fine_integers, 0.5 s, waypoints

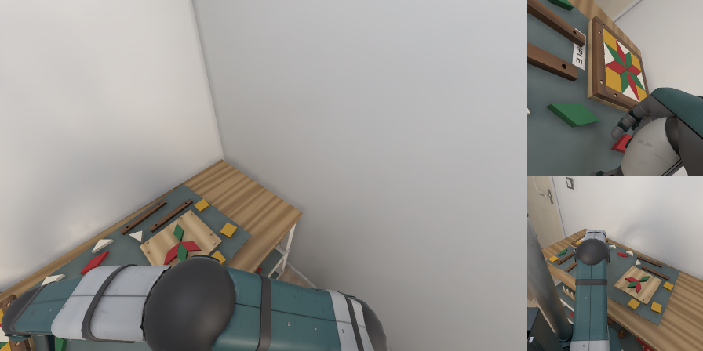R 49 706 78, 22 7 -97, -31 95 0, 30, tips 15 16 124, 15 78 125, 6 43 74. Base. Camera 21 178 680, 71 4 -71, 6 -100 0
4864,70568,7763,-4589,28713,472,3012,1526,1551,12437,1479,7796,12506,604,4331,7399,0,0,0

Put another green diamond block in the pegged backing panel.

-649,73318,4196,-7146,27236,1234,3006,1535,1542,12438,1482,7738,12504,655,4333,7428,21,0,-3
